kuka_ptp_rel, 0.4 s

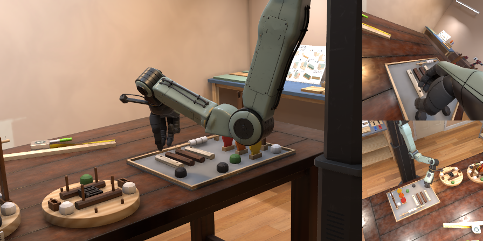R joints -13 10 103 -37 -101 66, 581 -3 1023, 1 0 -100, 44 -90 1, 31, tips 20 31 148, 31 82 150, 8 81 150, -14 48 80. Torso joints 831. Base. Camera -618 1059 1504, 70 -67 -25, -70 -71 -5

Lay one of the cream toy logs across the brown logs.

PTP_REL {A1 11.06, A2 0.79, A3 -2.82, A4 0.12, A5 0.51, A6 2.65}
GRIP(30.7)
